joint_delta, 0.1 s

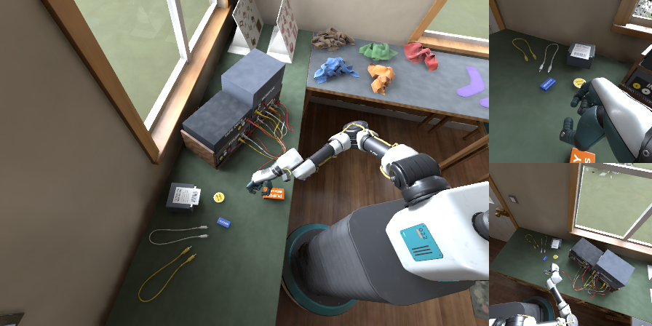R joints -19 55 122 37 -44 62, 427 -326 117, 18 47 -87, 94 -34 1, 11, tips 17 29 106, 17 65 108, 6 43 74, -10 40 66, -22 40 59. Torso joints 345. Base. Camera 588 1 1054, -12 -46 -88, -98 20 3

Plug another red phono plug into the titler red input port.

R499504495505506498501t500500500i500500500m500500500r500500500l500500500 B496479500
